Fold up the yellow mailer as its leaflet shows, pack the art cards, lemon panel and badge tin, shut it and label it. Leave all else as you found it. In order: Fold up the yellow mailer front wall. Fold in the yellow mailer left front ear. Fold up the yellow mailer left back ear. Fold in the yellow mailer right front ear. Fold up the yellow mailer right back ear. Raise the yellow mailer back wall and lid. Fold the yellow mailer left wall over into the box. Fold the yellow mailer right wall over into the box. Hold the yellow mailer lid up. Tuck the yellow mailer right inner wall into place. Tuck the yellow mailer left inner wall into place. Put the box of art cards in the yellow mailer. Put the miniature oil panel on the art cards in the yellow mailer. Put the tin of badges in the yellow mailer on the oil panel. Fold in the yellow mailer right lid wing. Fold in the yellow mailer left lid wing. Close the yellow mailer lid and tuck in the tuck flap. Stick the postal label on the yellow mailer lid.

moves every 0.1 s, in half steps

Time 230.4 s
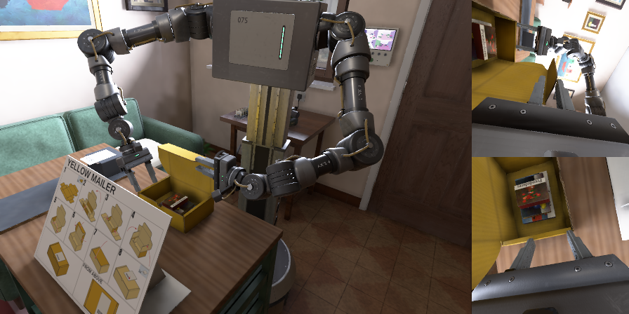C527 R424644458539588473444500417064e370539520 L473608440418500557501400501022e582583430

L558506471462510511540
L566514470440522515540
L567518472429526516540
L564522477428526517500
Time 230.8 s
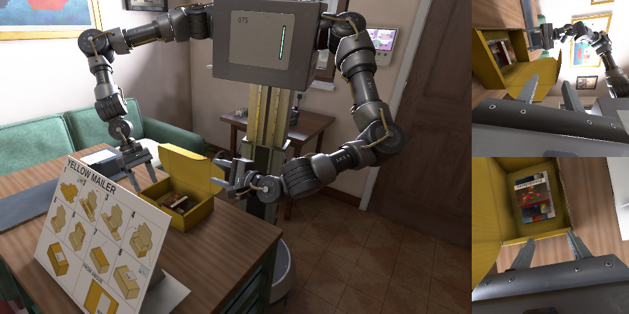C527 R424644458539588473444500417064e370539520 L486610433424514563514408537054e590571420

L559530494429528514500
L555534506427528515500
L548542523427528515500e540442475
L543548538427528515500e547456488
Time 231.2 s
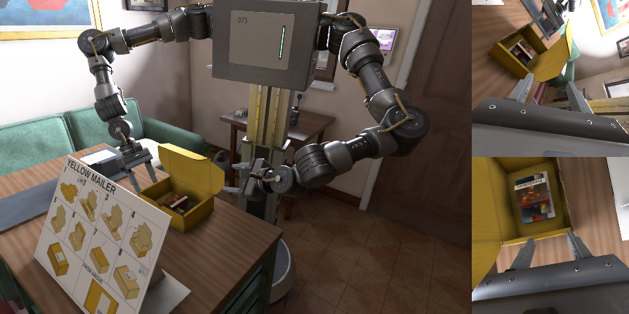C527 R424644458539588473444500417064e370539520 L497616432432537563532436570066e596559414

L540554547428526517500e551472499
L539556552429526516500
L527554554441522512500
L514548552452518508500
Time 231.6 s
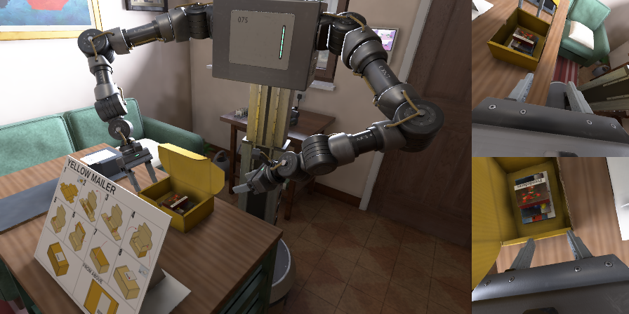C527 R424644458539588473443500418064e370539520 L507628443437560549553487584066e603557415

L504530535472510505500
hold
L495504504
hold
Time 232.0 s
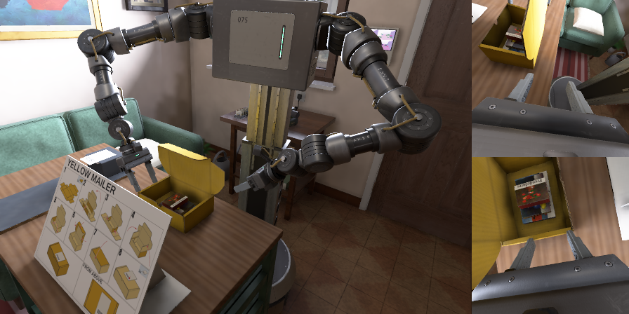C527 R424644458539588473443500417064e370539520 L508631447437564544557499582066e604560416

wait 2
L497504503
hold
L499504503
hold
L497504503
hold
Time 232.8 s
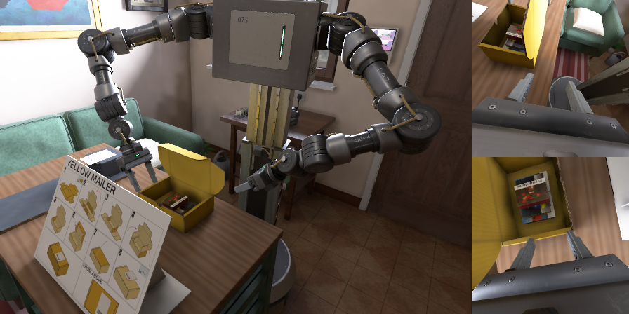C527 R424644458539588473443500417064e370539520 L508631447437564544557499582066e604560417

L480502515
L451502534503498497500
L432502530
L432504500
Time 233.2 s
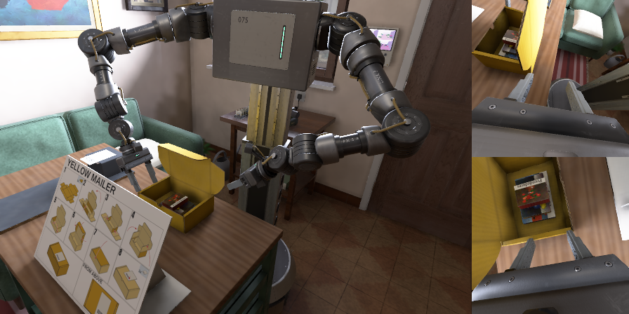C527 R424644458539588473443500418064e370539520 L500631451438564545556497583066e596563416

L436504476499500498492
L434504470
L427504479500500500485
L424504495e459492491
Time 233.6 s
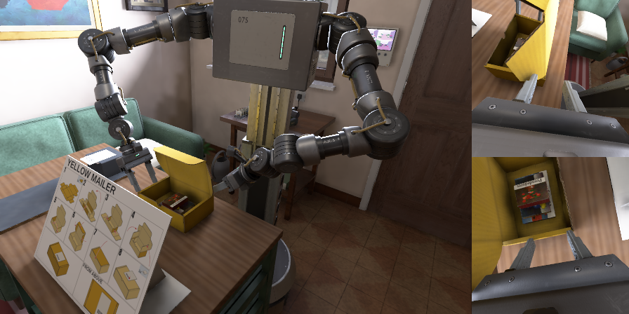C527 R424644458539588473443500418064e370539520 L487632445438564545556497583047e584563415

L429504514500500500490
L440500528
L458502538500500500478
L477502536
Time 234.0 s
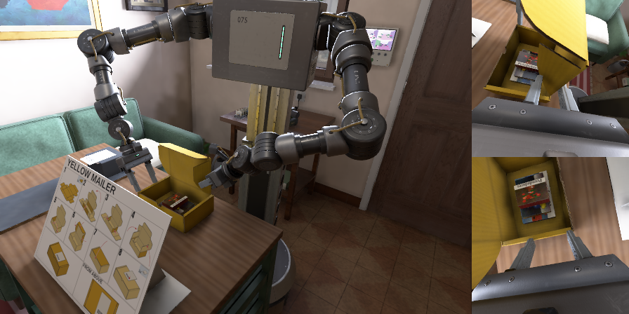C527 R424644458539588473443500418064e370539520 L476632449438565544556497583024e573565416

L488504527500502500490
L493504515500502500491
hold
hold
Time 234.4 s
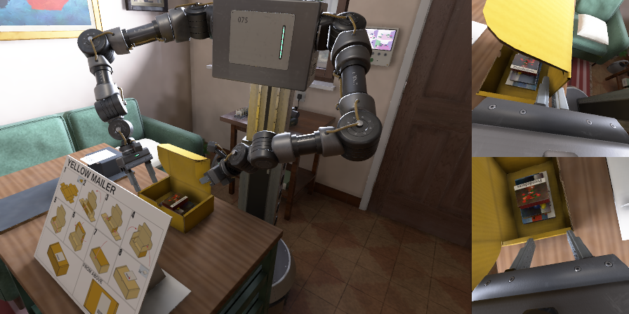C527 R424644458539588473443500418064e370539520 L475632452438564544556497583007e571566417

hold
L498504505500500500497
L498504505500500500537
L495504504
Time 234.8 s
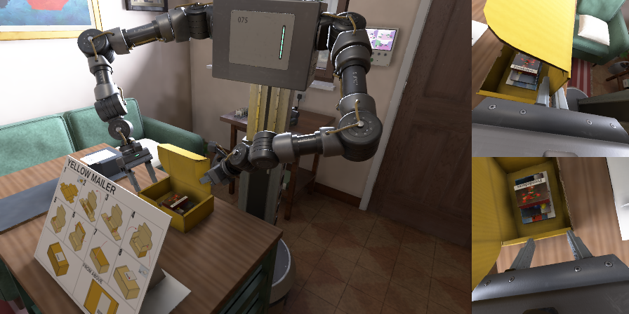C527 R424644458539588473443500418064e370539520 L475632452437564544555497583007e572566417

L506500494
L529494475
L552490456
L566490441
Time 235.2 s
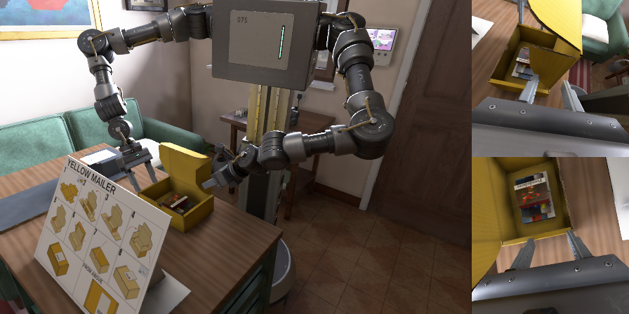C527 R424644458540588473443500418064e370539520 L482630445437564544556497583044e578564415

L548498432493502492540e558446471
L506508421481502477540
R488496515500500500503 L464522432470502464532
R471466531499500498500 L437540459468500456500
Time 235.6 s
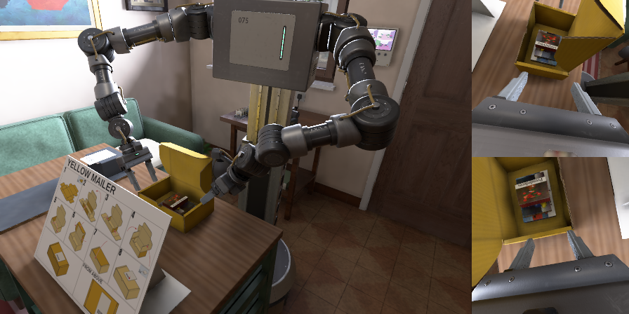C527 R423642459539588473443500418067e369539521 L483632430450580534556500583090e574554409

R460448554494500489500 L436550486474500462500
R461452582484500474500 L452552508485500480500
R472464601481500464500e486480581 L471548514
R488476604481500464500 L491538510
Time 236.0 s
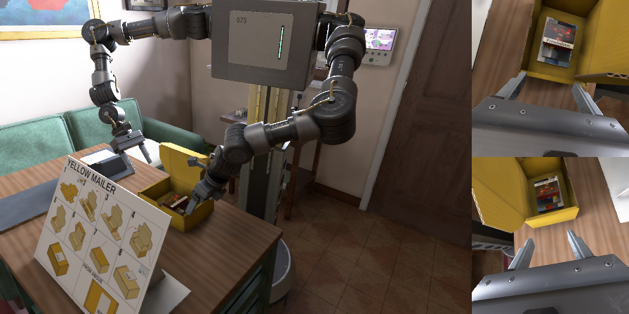C527 R416632477554576464443502418067e365532543 L473642430461588526556500583090e553554413

R512488600486500471500 L499526503
R535498600491500480500e505508557 L498524501
R553502590493500487500e505508539 L497518503
R562506574495500491500 L501518502
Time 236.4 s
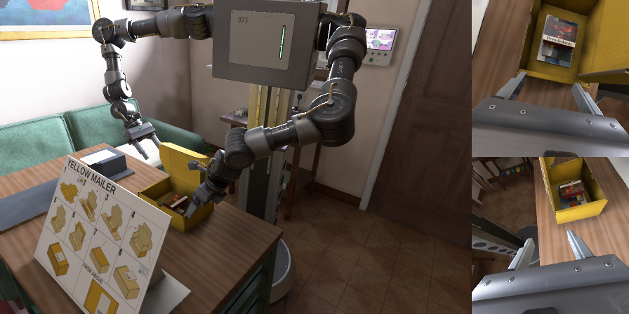C527 R425630496563566459444503417067e366531560 L474644430460588527556500583090e552556414

R550506546497500492500
R524506519
hold
hold
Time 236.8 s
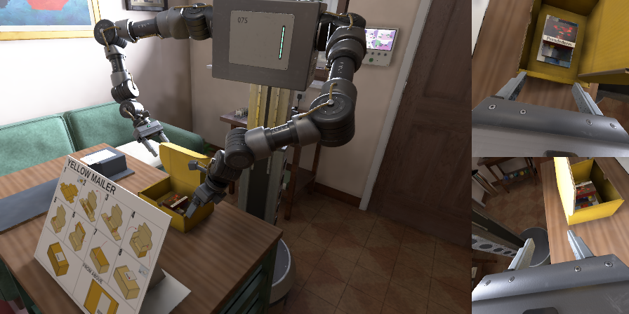C527 R430630501564564459444503417067e366532563 L474644430460588527556500583090e552556414

hold
hold
hold
R497510497
R496512495
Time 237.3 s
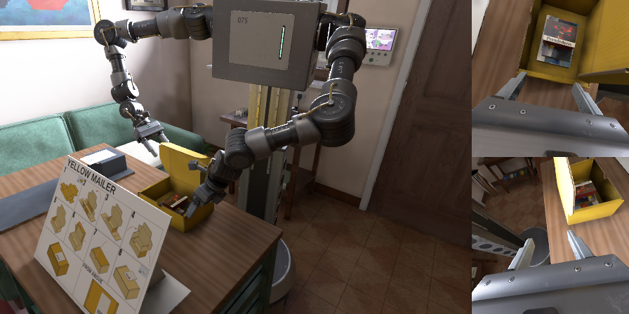C527 R430631501564565459444503417067e366532563 L474644430460587527556500583090e552556414

hold
hold
hold
R529508481494500502500
R554512462491500505500
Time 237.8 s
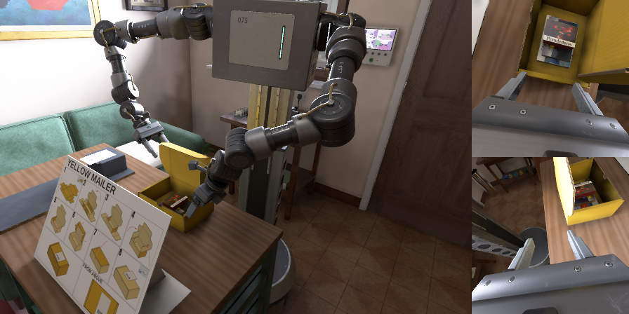C527 R432631499564564458444502417067e366534561 L474644430460588527556500583090e552556414

R536510445
R505506435498502501492
R490504429
R496504427500500500482e500514409
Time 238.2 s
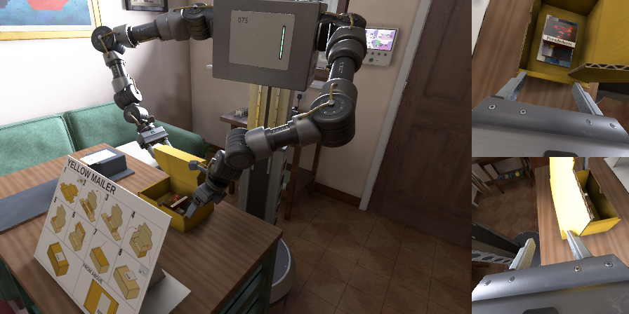C527 R436632488562565456443498418064e366538554 L474644430460587527556500583090e553556414

R511504428
R524504430499500498490
R538506446
R547504464499498498478
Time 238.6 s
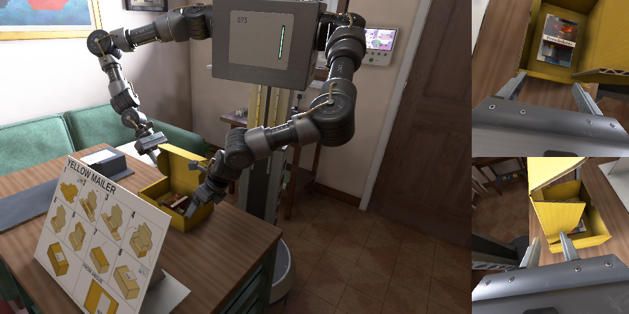C527 R440632473562565456443498418038e367541543 L474644430460588527556500583090e553556414

R543506485
R530506500500500500482
R516506503
hold
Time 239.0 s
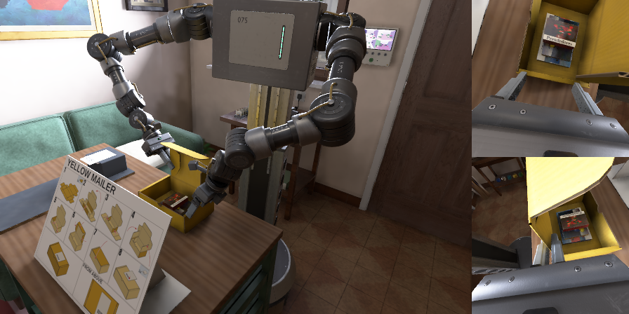C527 R447631472562565456443498418007e368544540 L474644430460588527556500583090e553556414

hold
R504506499499498498497
hold
R504508499499498498538
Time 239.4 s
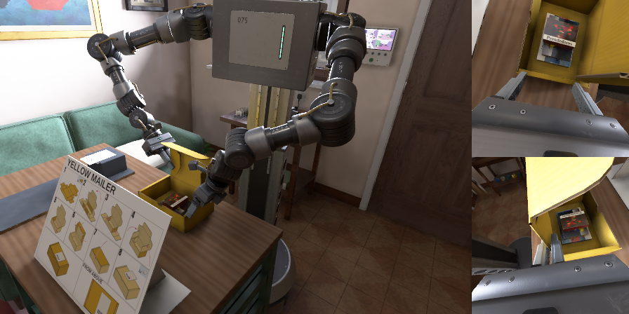C527 R447631472561565455443498418006e368544540 L474644430460588527556500583090e553556414

R503508497
R497506497501496497500
R476502510501496497500
R449494529499498498540
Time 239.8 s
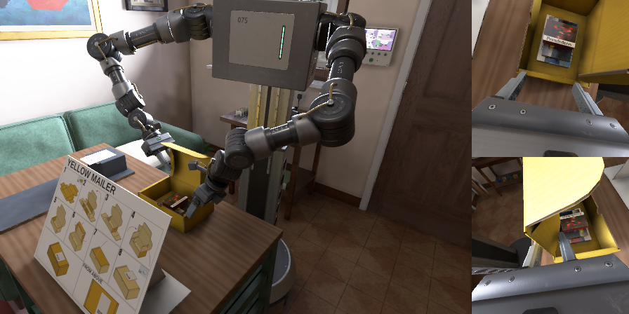C527 R445631472562565456443498418039e367543541 L474644430460587527556500583090e552556414

R429490540499500498536
R423484542496500501500e490462514
R438470535476498510500
R461454522454496520500
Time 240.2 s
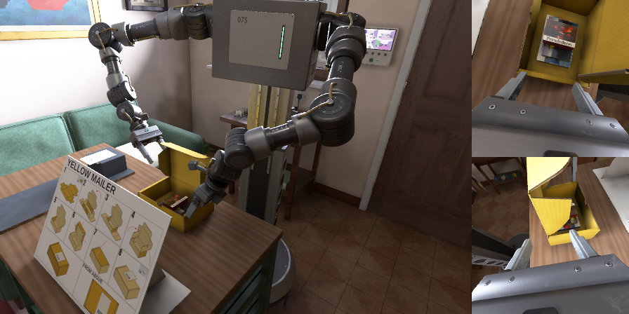C527 R432627479561564454444494418075e365534554 L474644430460588527556500583090e553556414

R479444518443494524500
R489440512439494526500
R499444504439496526500
R511452494443498524500
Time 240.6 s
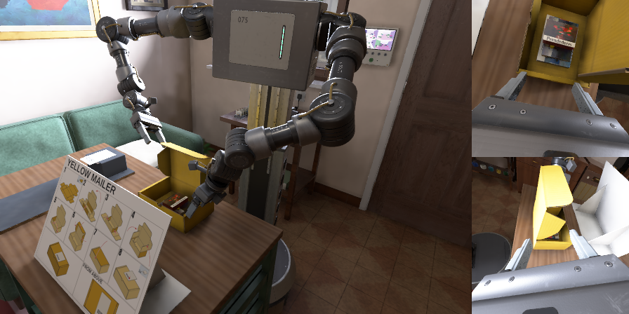C527 R429612483551548429454446430075e367530568 L474644430460588527556500583090e552556414

R532468476461498516500
R556488459483500506500
R574500444e500570396
R586506436499500498500
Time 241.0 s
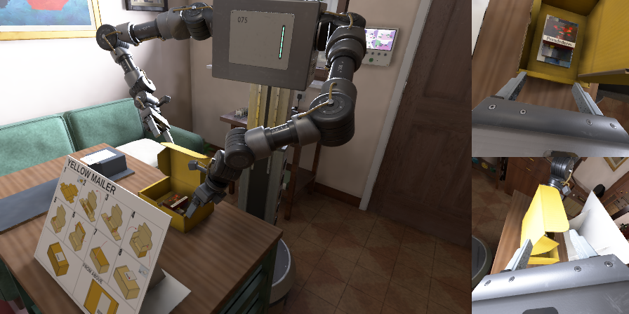C527 R438607477548539422460430440075e367538562 L474644430460588527556500583090e552556414

R591506432
R584506439
R551506463
R515506488
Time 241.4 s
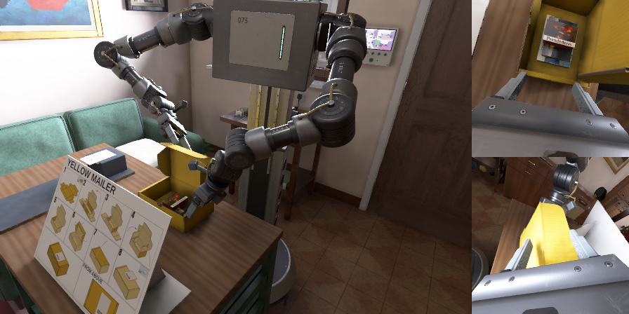C527 R457607463549539422460430441075e370551547 L474644430460587527556500583090e553556414

R496508501
hold
hold
hold
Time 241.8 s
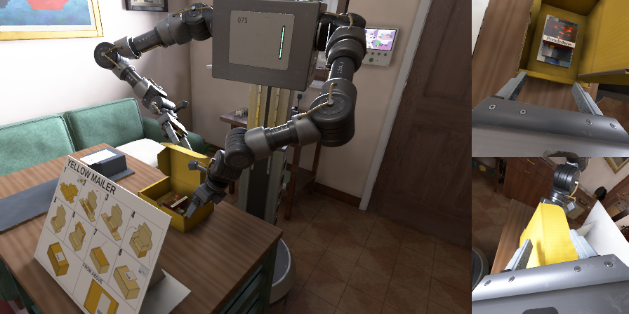C527 R457607463549539422460430441075e370551547 L474644430460588527556500583090e552556414

R493514492503500497485
R486518484509500495483
R481518475518500491500
R477518472527502486500e499478411
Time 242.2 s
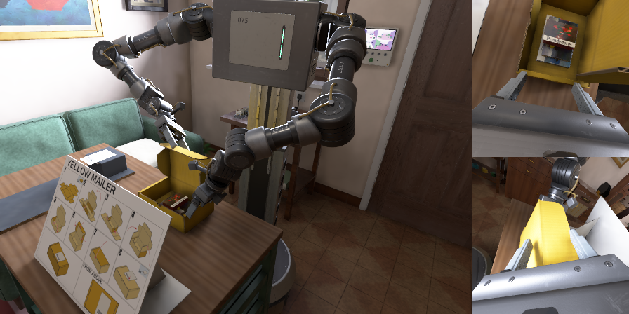C527 R456609461550541423458434438075e369549544 L474644430460588527556500583090e552556414

R474518467533504484500
R472522463537504485500
R472526461540504486500
R469530460543504485500
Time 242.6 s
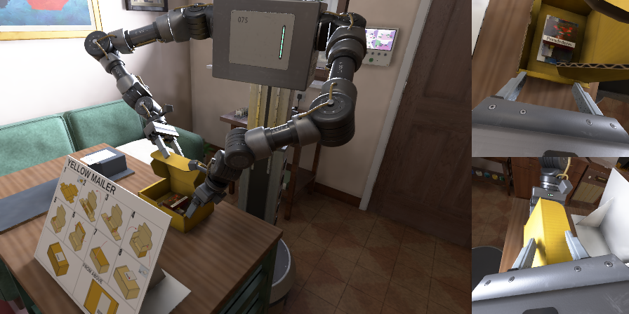C527 R451611453553553433450456426058e367541535 L474644430460588527556500583090e552556414

R469534460545504484500
R469540460547504482495
R473548465557502469500e533486370
R477550472568500459490
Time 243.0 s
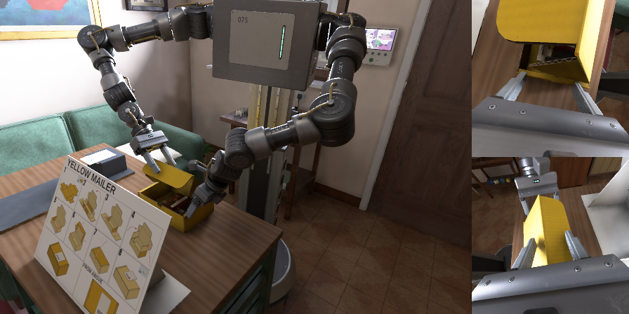C527 R445619444562565455444497417056e369536521 L474644430460588527556500583090e552556414

R483548481570498457500
R487542488562500459495
R492536494557500463500
R495532498551500465497
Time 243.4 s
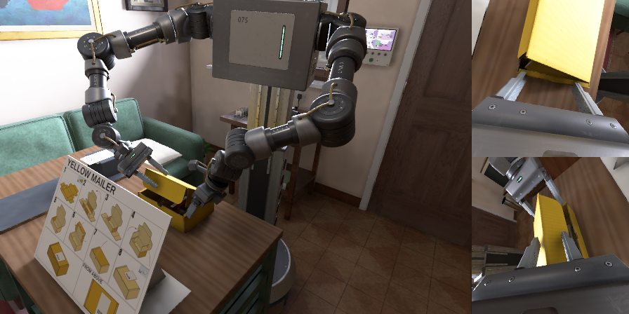C527 R443626441579559482450545426043e376542506 L474644430460587527556500583090e552556414

R497530499541500473500
R497528499529500481497
R497524499515500488500
R497522499505500496496
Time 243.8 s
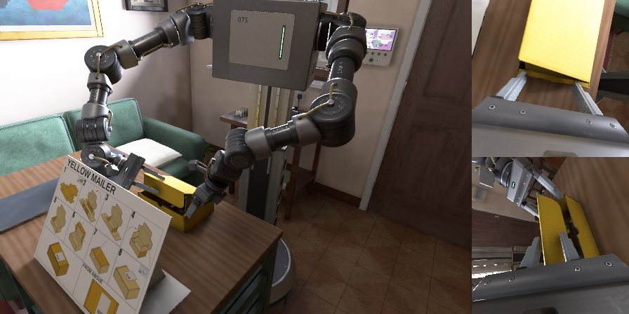C527 R442631440589545497461572443038e384550497 L474644430460587527556500583090e552556414

R497520499496500501500
R496520499491500505496
R496520499484498510500
R496520499478498516504
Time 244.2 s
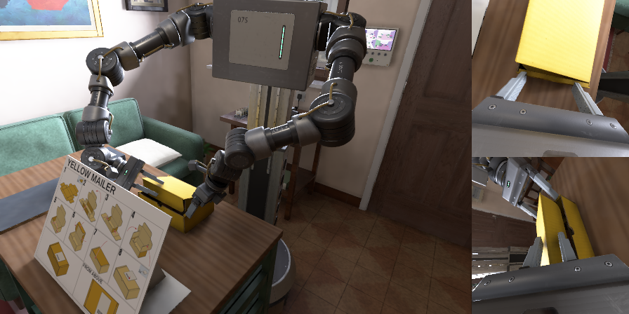C527 R441633439588547495460570441031e385551497 L474644430460588527556500583090e552556414

R496518499467498526500
R497516499456498537500e487466494
R495512498449496541500
R495512498447496542500
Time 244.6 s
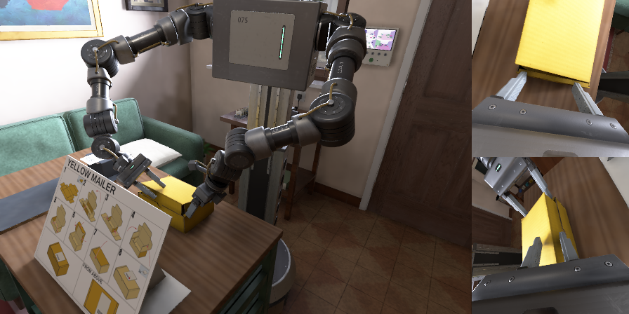C527 R441636438577561482449543426036e379545503 L474644430460587527556500583090e552556414

R492518496449498537500
R492524496456500530500
R495528498467500522500
R496526499478500516500
